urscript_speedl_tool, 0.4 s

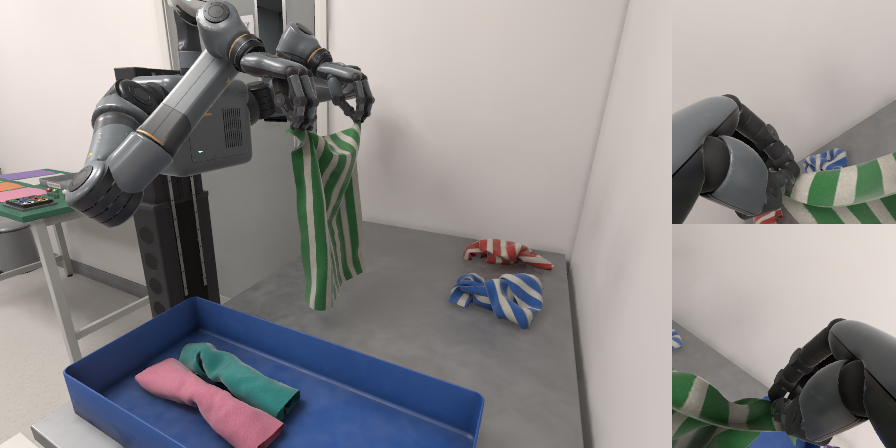R -61 43 672, 24 96 -12, 85 -26 -46, 0, tips 16 45 121, 24 57 124, 6 55 124, -13 52 121. L 41 41 856, 24 97 -11, -88 26 40, 0, tips 17 -50 119, 24 -55 124, 6 -58 125, -13 -52 121. Base. Camera 1260, 0 32 95, 100 0 0

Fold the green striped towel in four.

speedl(in_tool([0.000, 0.001, 0.001, -0.01, 0.00, 0.00]), a=5) # right
rq_move(255) # right
set_thumb([0.000, 0.000, 0.000]) # right
set_index([0.000, 0.000, 0.000]) # right
set_middle([0.000, 0.000, 0.000]) # right
set_ring([0.000, 0.000, 0.000]) # right
speedl(in_tool([-0.001, 0.001, -0.001, 0.00, 0.00, 0.00]), a=5) # left
rq_move(255) # left
set_thumb([0.000, 0.000, 0.000]) # left
set_index([0.000, 0.000, 0.000]) # left
set_middle([0.000, 0.000, 0.000]) # left
set_ring([0.000, 0.000, 0.000]) # left
set_base([-0.124, 0.000, -0.001])
